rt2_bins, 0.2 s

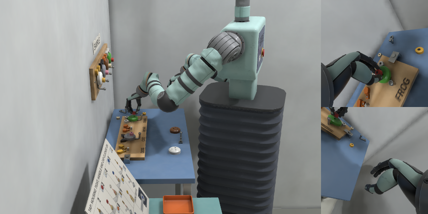R 362 -198 935, 0 0 -100, 100 0 0, 31, tips 12 17 104, 20 61 105, 5 61 105. L 495 68 905, 1 2 -100, -100 0 -1, 12, tips 13 -25 104, 20 -50 105, 5 -50 105. Base. Camera -243 1709 1639, 32 -87 -37, -94 -34 -1

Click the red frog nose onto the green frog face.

0 128 128 128 128 128 128 157 128 128 128 128 128 128 128 128 128 128 128 123 128 128 128 255 128 128 128 128 128 128 128 128 128 128 128 128
